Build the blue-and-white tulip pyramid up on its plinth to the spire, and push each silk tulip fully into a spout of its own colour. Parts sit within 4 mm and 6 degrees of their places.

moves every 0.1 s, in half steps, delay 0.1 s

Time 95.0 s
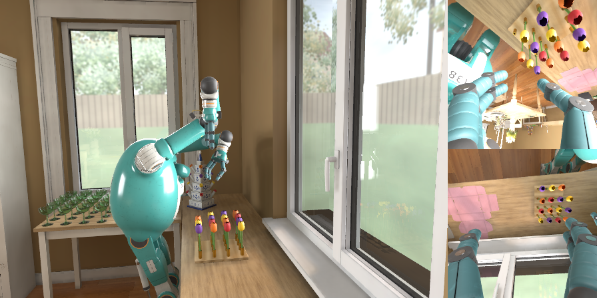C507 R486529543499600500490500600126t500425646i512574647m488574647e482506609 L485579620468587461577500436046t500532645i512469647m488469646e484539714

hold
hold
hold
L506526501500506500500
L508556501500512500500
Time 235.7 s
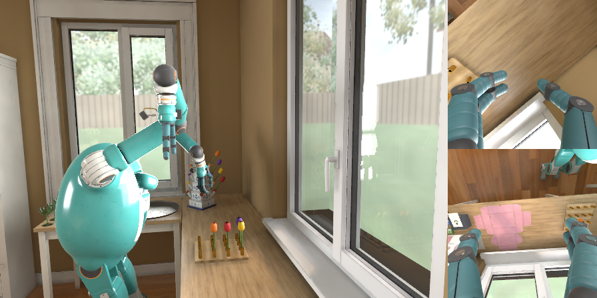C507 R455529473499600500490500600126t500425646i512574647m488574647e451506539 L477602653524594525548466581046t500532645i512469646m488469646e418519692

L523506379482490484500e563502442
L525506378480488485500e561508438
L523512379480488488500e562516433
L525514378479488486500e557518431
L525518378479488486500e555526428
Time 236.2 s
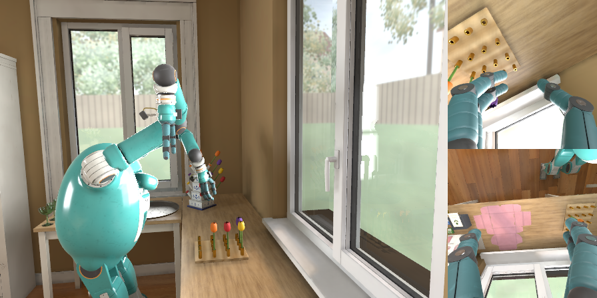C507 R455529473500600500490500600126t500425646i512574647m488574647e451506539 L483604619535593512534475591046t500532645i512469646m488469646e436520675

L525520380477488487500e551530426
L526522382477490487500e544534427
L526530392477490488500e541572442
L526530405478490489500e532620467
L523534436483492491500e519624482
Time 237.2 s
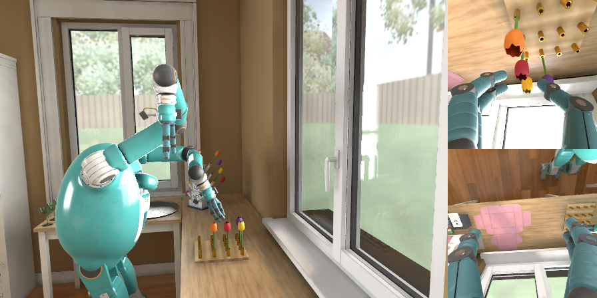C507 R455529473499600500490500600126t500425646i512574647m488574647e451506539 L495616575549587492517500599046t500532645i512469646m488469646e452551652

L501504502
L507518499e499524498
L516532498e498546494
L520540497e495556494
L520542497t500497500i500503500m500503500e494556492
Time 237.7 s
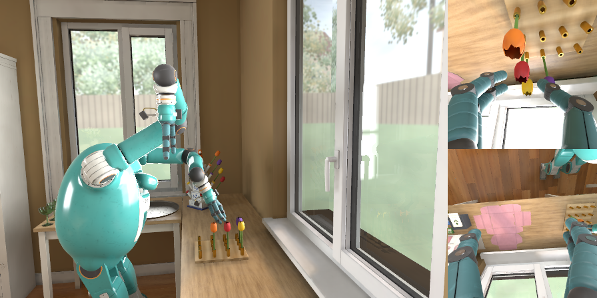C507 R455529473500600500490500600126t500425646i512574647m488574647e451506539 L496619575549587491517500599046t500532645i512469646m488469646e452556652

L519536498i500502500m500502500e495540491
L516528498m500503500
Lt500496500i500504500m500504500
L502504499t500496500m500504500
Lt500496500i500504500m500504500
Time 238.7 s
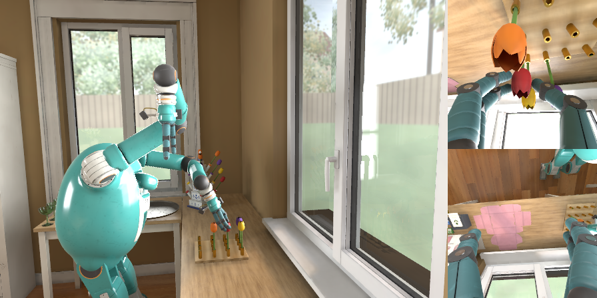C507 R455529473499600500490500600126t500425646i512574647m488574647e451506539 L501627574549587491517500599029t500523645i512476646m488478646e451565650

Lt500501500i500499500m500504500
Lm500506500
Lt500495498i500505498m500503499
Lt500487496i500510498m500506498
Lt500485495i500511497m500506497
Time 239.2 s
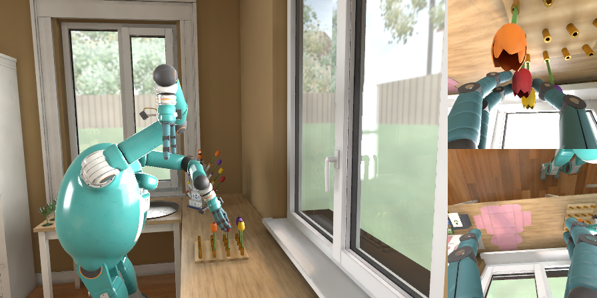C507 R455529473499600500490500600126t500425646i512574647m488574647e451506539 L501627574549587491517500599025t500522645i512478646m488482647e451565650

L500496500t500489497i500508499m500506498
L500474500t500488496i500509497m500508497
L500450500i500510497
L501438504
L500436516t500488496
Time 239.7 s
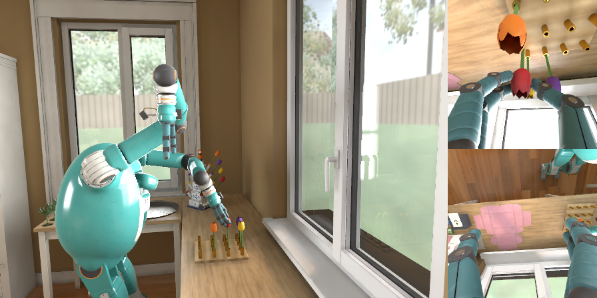C507 R455529473500600500490500600126t500425646i512574647m488574647e451506539 L501620574549587491517500599023t500520645i512478646m488482646e451562650

L502444550t500487496i500511497m500509497
L502458588e477466580
L497468615e462468600
L492470624t500487495e448472605
L489472627t500486495i500512497m500510497e434474604
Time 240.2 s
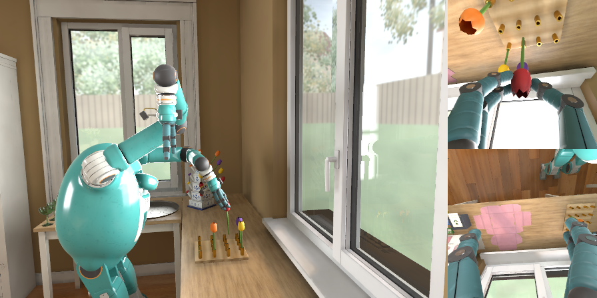C507 R455529473499600500490500600126t500425646i512574647m488574647e451506539 L501607595549586491517500599023t500520645i512478646m488482646e447553667

L484478628e427474597
L480478626i500513496m500510496e419472591
L475482625501498502500e413472583
L472478625498490501500t500485494m500511496e408468574
L468480623496484501500e405468563
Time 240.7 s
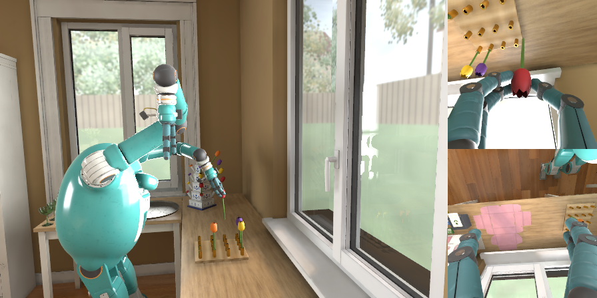C507 R455529473500600500490500600126t500425646i512574647m488574647e451506539 L495601630550586492515500599023t500520645i512478647m488482646e425545693

L462484622496480501500e403468552
L461482621497478500500t500484494i500514495e400464542
L458484621496474501500e398460533
L454484619496472501500
L451486618496472501500
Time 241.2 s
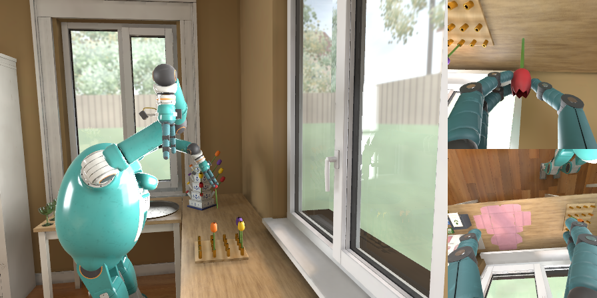C507 R455529473500600500490500600126t500425646i512574647m488574647e451506539 L485596664550586499494505600023t500520645i512478646m488482646e398536707

L448486618494472499500
L444486616496470498500
L440486614496468498500
L438488611495468497500
L437490610493468495500
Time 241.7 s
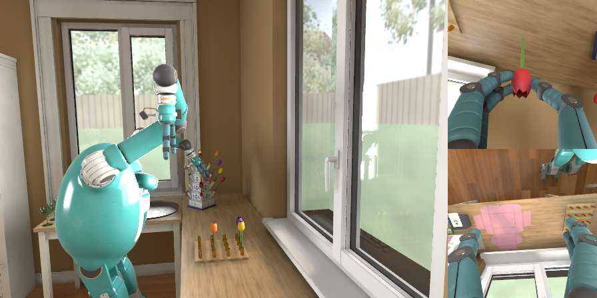C507 R455529473499600500490500600126t500425646i512574647m488574647e451506539 L469592696551586509466510594023t500520645i512479646m488482646e372524708

L434490609493466495500
L431490609493466495500e437474476
L428492606492464493500e443480477
L426492603494464492500e450482476
L423494602494462492500
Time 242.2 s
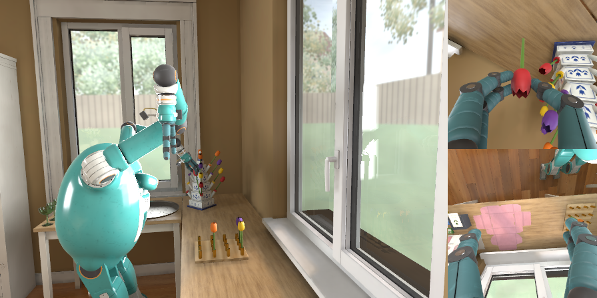C507 R455529473499600500490500600126t500425646i512574647m488574647e451506539 L450589726551584520439518577023t500520645i512478646m488482646e353515701

L421496599493462491500
L418498599493462488500
L417500597494460487500
L415504596493458485500e471506490
L413508593492456483500e472516494
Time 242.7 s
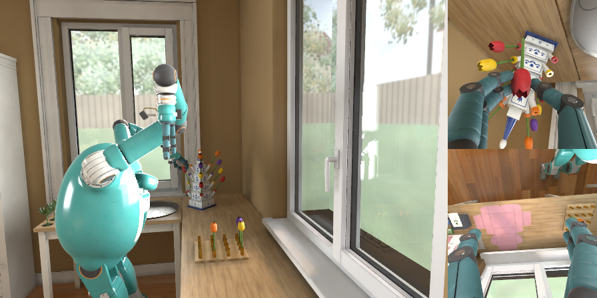C507 R455529473500600500490500600126t500425646i512574647m488574647e451506539 L428588754550580534418531548023t500520645i512478646m488482646e343512696

L412512591492456481500e478518497
L415520589491454479500e484518502
L429532577493454478500
L448542562493456478500
L477544539493466482500
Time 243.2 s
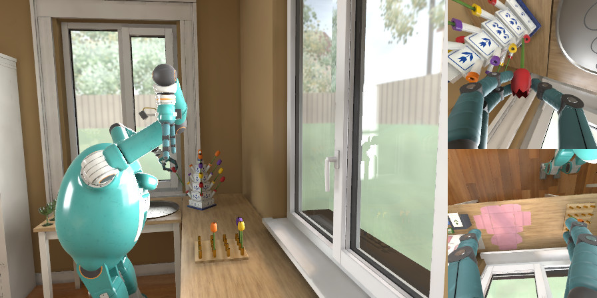C507 R455529473500600500490500600126t500425646i512574647m488574647e451506539 L406594778547574548414550508023t500520645i512479646m488482646e338517696

L502538519497478487500
L508524507499488493500
hold
L500500500
hold
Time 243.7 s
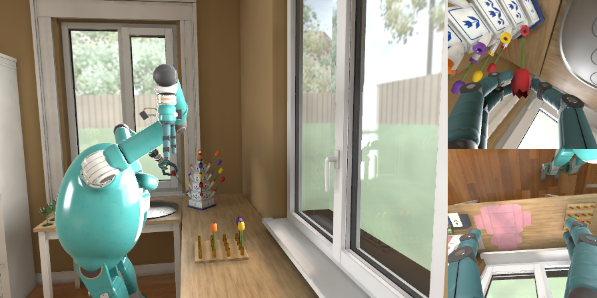C507 R455529473499600500490500600126t500425646i512574647m488574647e451506539 L405601782546571554419558494023t500520645i512479646m488482646e343519699

L501502502
L507514502496504501500
L514528502492506499500
L518528501494504499500
L516522500
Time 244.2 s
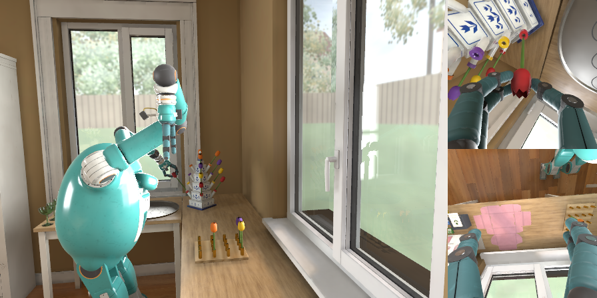C507 R455529473499600500490500600126t500425646i512574647m488574647e451506539 L407605783548572550418558494023t500520645i512479646m488482646e343523701

L514520502
L517522502
L520528502
L526536500
L527538502
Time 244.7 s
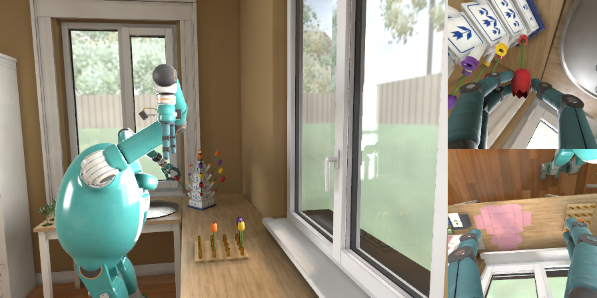C507 R455529473500600500490500600126t500425646i512574647m488574647e451506539 L411611783547573550418557494023t500520645i512479646m488482646e348525704

L527534502
L518520501
hold
L506506498
hold
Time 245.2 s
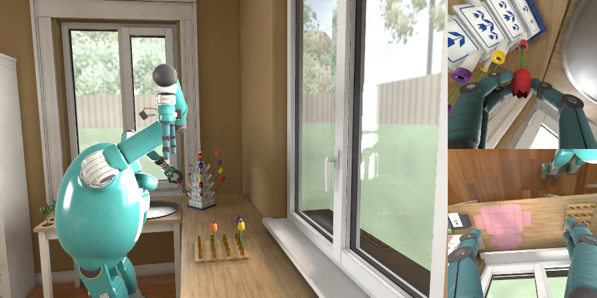C507 R455529473500600500490500600126t500425646i512574647m488574647e451506539 L414616783547573550418557494022t500520645i512479646m488482646e353528706

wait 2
L507508497t500489496i500511496m500508497
L506506498t500496499i500504499m500503499
L506504498497502500500t500501500i500499500m500499500
L506502498t500502500i500498500m500498500
L503500498t500503500i500497500m500497500
L495492491t500504500i500496500m500496500
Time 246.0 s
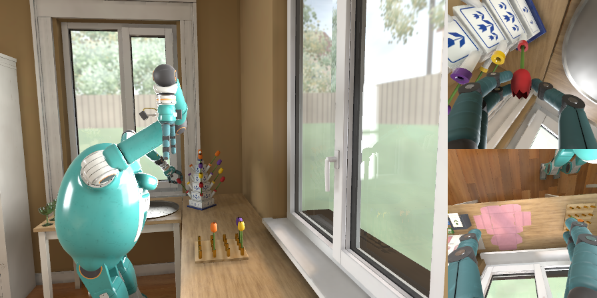C507 R455529473499600500490500600126t500425646i512574647m488574647e451506539 L414616783548573549418557494026t500522645i512477646m488481646e352529706

L488480484t500510500i500491500m500488500
L484468474501502502500i500494500m500490500
L493462462502510506500
L525464444504524515500t500502500
L561468426506538523500e517454486
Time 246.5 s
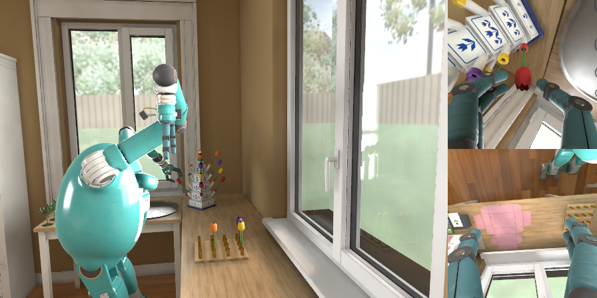C507 R455529473500600500490500600126t500425646i512574647m488574647e451506539 L412610778548573548417556497045t500532645i512470646m488470646e349521703

L578472409507544525500e523460487
L583470403507544522500e518468488
L582472398507544522500
L581472397507544518500
L579478394505542516500
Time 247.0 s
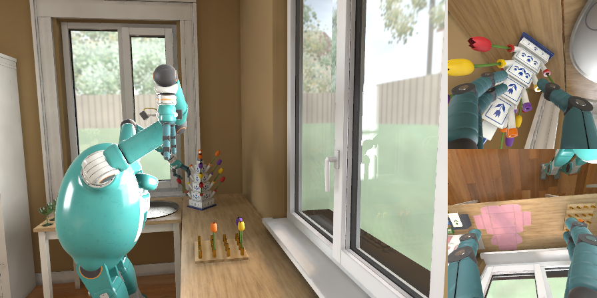C507 R455529473499600500490500600126t500425646i512574647m488574647e451506539 L432602753547581534413536534046t500532645i512470646m488469646e354511699

L579482391505542516500
L576484390504542515500
L575486389504542512500
L574488387504542512500
L570490385503542510500
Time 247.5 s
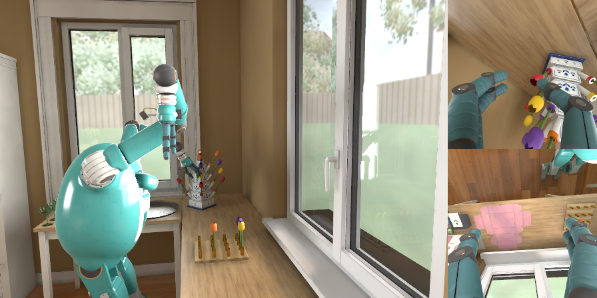C507 R455529473499600500490500600126t500425646i512574647m488574647e451506539 L453597722546587520430522568046t500532645i512470646m488469646e360514702

L568492384505542509500
L567496385503542507500
L566498384502542506500
L564500382504542505500e588560514
L562502379504542505500
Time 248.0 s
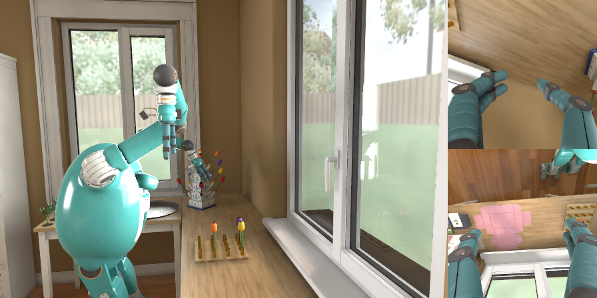C507 R455529473499600500490500600126t500425646i512574647m488574647e451506539 L472595690543590505460514591046t500532645i512470646m488469646e377529709

L559504379504544505500
L558504380502544503500
L556510378503542500500
L553512378502542499500e598540460
L551514378502542499500
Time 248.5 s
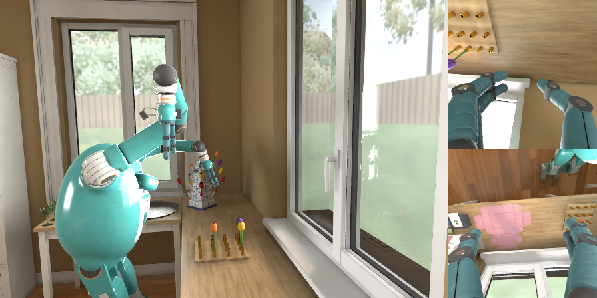C507 R455529473500600500490500600126t500425646i512574647m488574647e451506539 L488597656540591491500509600046t500532645i512469646m488469646e405544705

L549516376500544497500
L547524376500544497500
L545522377501544494500
L542524377502544493500
L539530376501544492500
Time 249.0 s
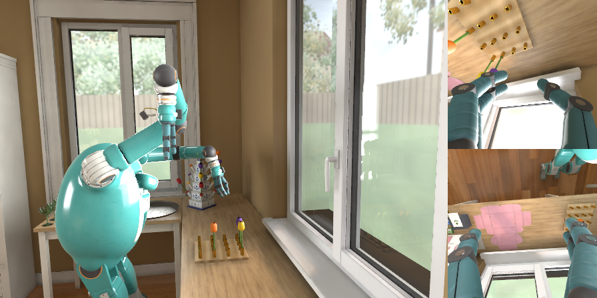C507 R455529473499600500490500600126t500425646i512574647m488574647e451506539 L502602621535591477541508591046t500532645i512469646m488469646e430554689

L538532375500544490500e559524420
L534536383498544488500
L529538395498544488500
L520538423498534491500
L516528449498522494500
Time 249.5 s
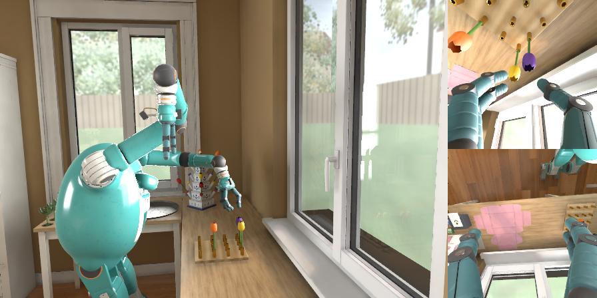C507 R455529473499600500490500600126t500425646i512574647m488574647e451506539 L511611589530588463575502566046t500532645i512469646m488469646e445562667

L508518475499512496500
hold
hold
hold
hold
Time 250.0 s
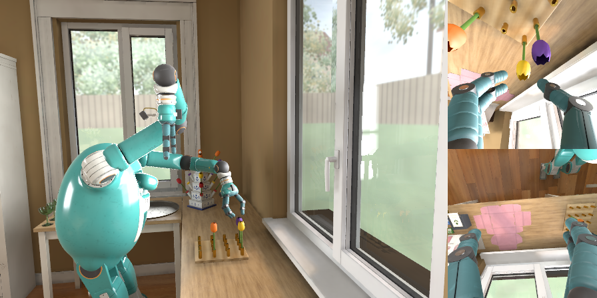C507 R455529473500600500490500600126t500425646i512574647m488574647e451506539 L513615581529587459582500557046t500532645i512469646m488469646e447565661

hold
L508516494
L514534486
L518544481
L518544481t500497500i500503500m500503500
L515538483t500496499i500502500m500502500
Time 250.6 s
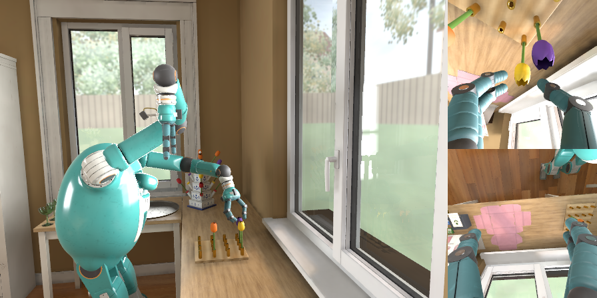C507 R455529473499600500490500600126t500425646i512574647m488574647e451506539 L516621579529587459582500558046t500532645i512469646m488469646e448568657

L510528487t500497500m500503500
L505514493t500495500i500504500m500504500
Lm500504500
Lt500496500i500504500m500504500
Lt500496500i500504500m500504500
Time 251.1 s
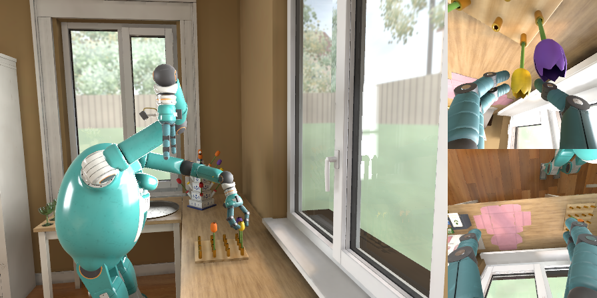C507 R455529473500600500490500600126t500425646i512574647m488574647e451506539 L518627576529587459582500558036t500526645i512473646m488473646e449571653

Lt500496500i500504500m500504500
Lt500496500i500504500m500504500
Lt500496500i500504500m500504500
Lt500501500i500499500m500504500
Lm500504500
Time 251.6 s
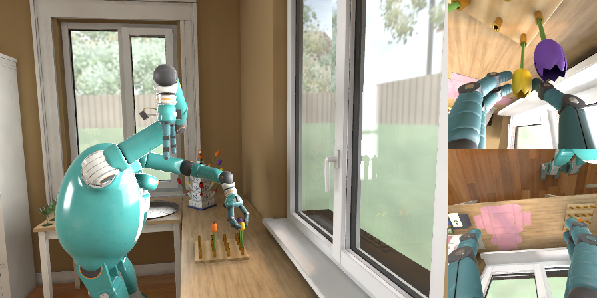C507 R455529473499600500490500600126t500425646i512574647m488574647e451506539 L518627576529587459582500558027t500522645i512477646m488479646e449571653

Lm500504500
Lm500504500
Lm500504500
Lt500496499i500502500m500501500
Lt500492498i500505499m500503499
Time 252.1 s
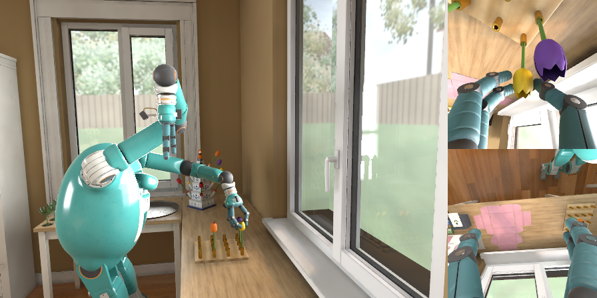C507 R455529473499600500490500600126t500425646i512574647m488574647e451506539 L518627576529587459582500558027t500524646i512476646m488483647e449571653

Lt500491498
L500496500i500505499m500506498
L500474500t500492497i500506498m500508497
L500450500t500491497i500508498m500509497
L495436504500498500500t500490497m500509497
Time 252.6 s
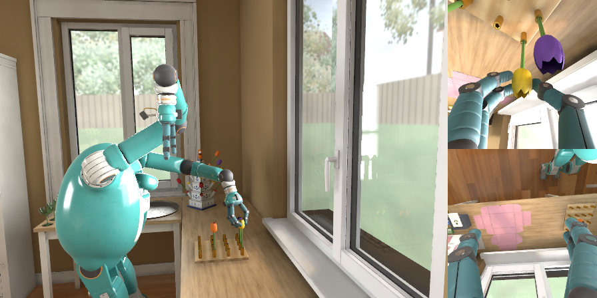C507 R455529473499600500490500600126t500425646i512574647m488574647e451506539 L518623576529586459582500558023t500521645i512478646m488483646e449570653

L488432510500492503500i500508498m500509497
L470424529499478508500
L450420550500464513500
L439416564501460514500t500489496i500509498m500509497
L433414574500460513500t500487495i500510497m500511496
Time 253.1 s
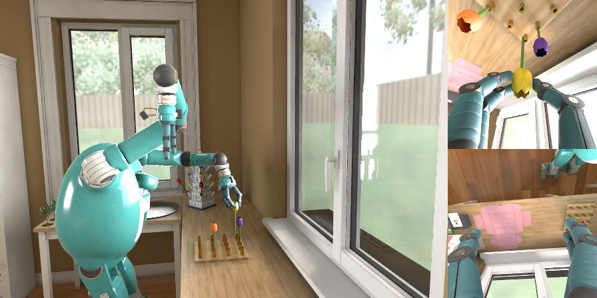C507 R455529473499600500490500600126t500425646i512574647m488574647e451506539 L510603584531588465569505572023t500521645i512478646m488483646e448559662

L432414578502462512500t500486495i500511497m500512496
L431418581500462510500t500485494
L431422583500462510500i500512497
L431426586500462510500e444444565
L430428589499460508500
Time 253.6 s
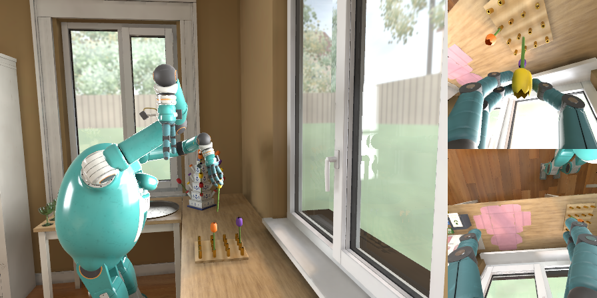C507 R455529473499600500490500600126t500425646i512574647m488574647e451506539 L491581606533591477538509592022t500520645i512479646m488484646e437546681

L430432592499460508500
L430436595498460507500
L429440597499460506500
L429444600499460506500
L429448600498460504500
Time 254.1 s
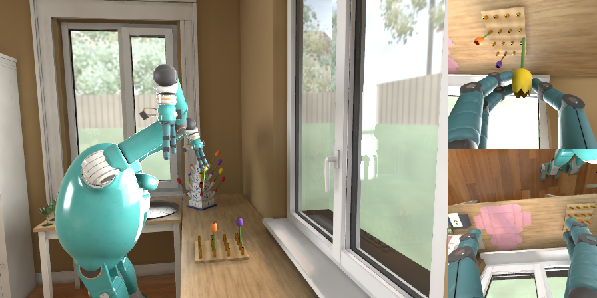C507 R455529473499600500490500600126t500425646i512574647m488574647e451506539 L472563632535593489501512599022t500520645i512479646m488484646e417532698

L432454603498460504500
L431458606498458501500
L433464608500458500500
L434468609498458501500t500491497i500508497m500508497
L435474611497458500500
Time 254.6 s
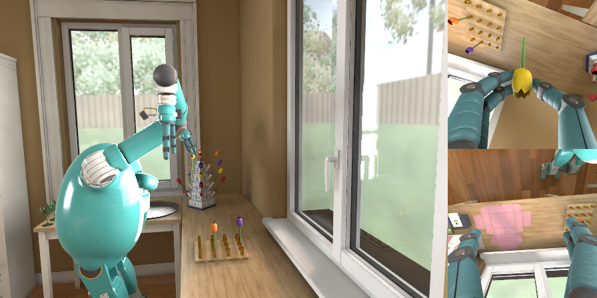C507 R455529473499600500490500600126t500425646i512574647m488574647e451506539 L454552662536593501462513592022t500520645i512479646m488484646e383523707

L436480612498458497500e361470473
L435486614499458496500t500490497e374478465
L437492614498458494500e389486461
L440496617499456493500e405490458
L441504619499456493500e423494459
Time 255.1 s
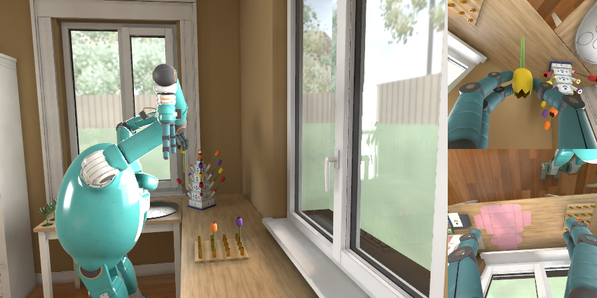C507 R455529473500600500490500600126t500425646i512574647m488574647e451506539 L436547693537592513430518569023t500521645i512479646m488484646e347516699

L444512619498458491500t500489496m500508497e437498463
L447516619498458491500t500487496i500509498m500510497e451500470
L448524618500458490500t500485495i500511497m500511496e464502475
L451530618498456488500e474502480
L456536617499458486500i500512496e483504488
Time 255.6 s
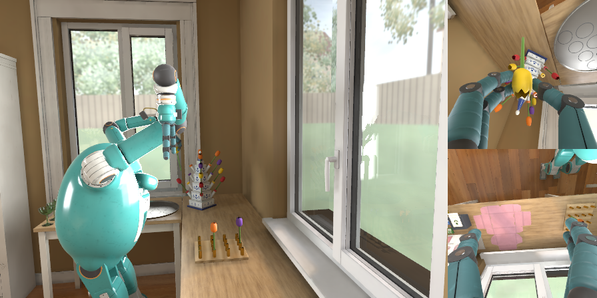C507 R455529473499600500490500600126t500425646i512574647m488574647e451506539 L421552727537589527410527536022t500521645i512479646m488484646e330515690

L457542616499458486500e490506497
L460550614499458486500e499508506
L466556612500458484500e509508511
L472562609499460483500e517510517
L475568607499460480500e523514522
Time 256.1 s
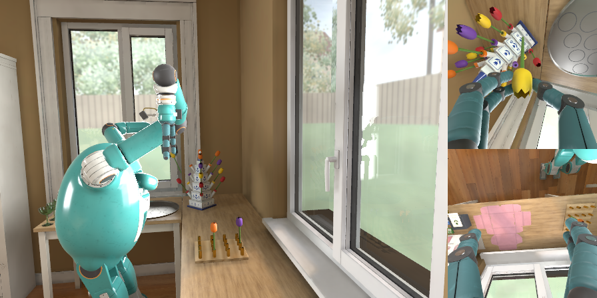C507 R455529473499600500490500600126t500425646i512574647m488574647e451506539 L410565759536584540408540498022t500520645i512479646m488484646e329517690

L483572598499460480500e528516526
L491572584499462480500e534514529
L501558558500472484500e530510525
L507542535501482489500
L510524515501490494500
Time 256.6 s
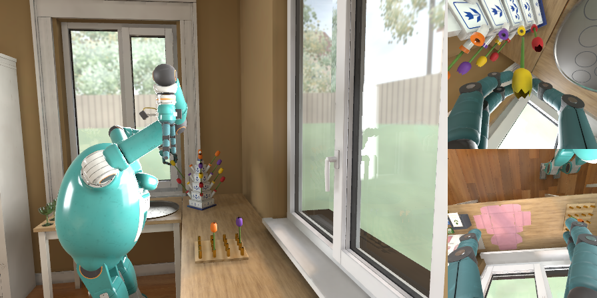C507 R455529473500600500490500600126t500425646i512574647m488574647e451506539 L406582781535579550421554470022t500520645i512479646m488484646e336521696

L505508503t500490497i500508498m500508498
hold
hold
L513514500497504500500m500508497
L524526501494506499500
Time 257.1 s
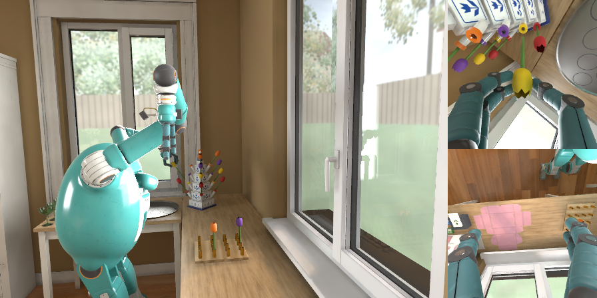C507 R455529473500600500490500600126t500425646i512574647m488574647e451506539 L407584783535578551423555468023t500521645i512479646m488484647e338521698

L527528502494504499500
L521524501
L517522502
L514524502
L518528501
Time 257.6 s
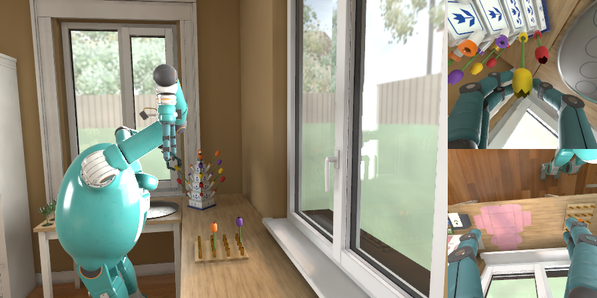C507 R455529473499600500490500600126t500425646i512574647m488574647e451506539 L412592783537580548423555468023t500521645i512479646m488484646e344523701

L526534500t500488496i500509497m500509497
L530538502t500487495i500510497m500510496
L528536503t500485494i500512496m500512496
L518524501
hold
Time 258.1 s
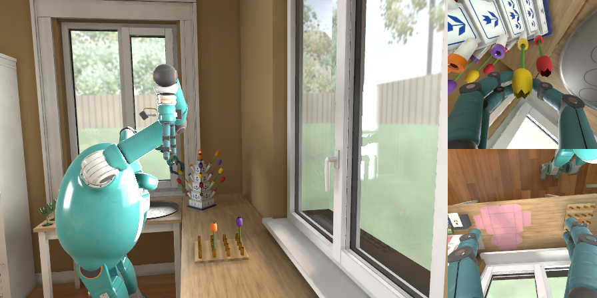C507 R455529473499600500490500600126t500425646i512574647m488574647e451506539 L418599784537580548423555468022t500520645i512479646m488484646e350524704

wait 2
Lt500489496i500509497m500509497
L504502499t500496499i500503499m500503499
Lt500501500i500499500m500499500
L502500499t500502500i500498500m500498500
L498490491t500503500i500497500m500497500e498486494
L493480485t500504500i500496500m500496500e496472488
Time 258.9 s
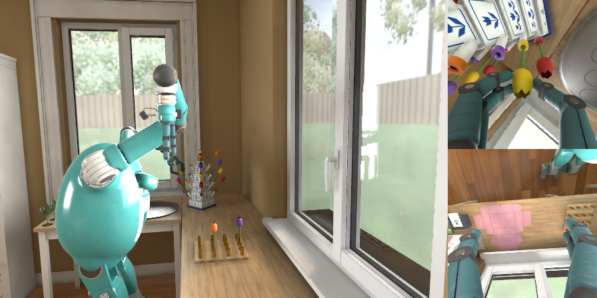C507 R455529473499600500490500600126t500425646i512574647m488574647e451506539 L418599783537580548423555468026t500523645i512477646m488482646e351523704

L486464476498502501500t500509500i500491500m500487500e488460479
L488454463500506503500i500494500e482454474
L513456443502522512500
L545460425504540517500t500502500i500498500
L567470411505550522500
